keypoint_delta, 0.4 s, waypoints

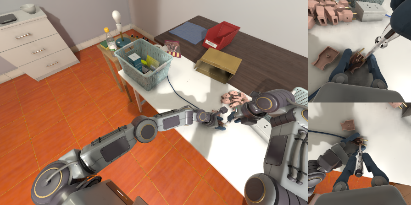R 363 443 168, 3 100 5, 96 -1 -28, 12. L 366 544 180, 88 47 -8, -9 0 -100, 38. Base. Camera 559, 0 87 50, 100 0 0

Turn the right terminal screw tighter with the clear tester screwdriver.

R502501499528499510478501491 L500500499500500509498500494 B500500500
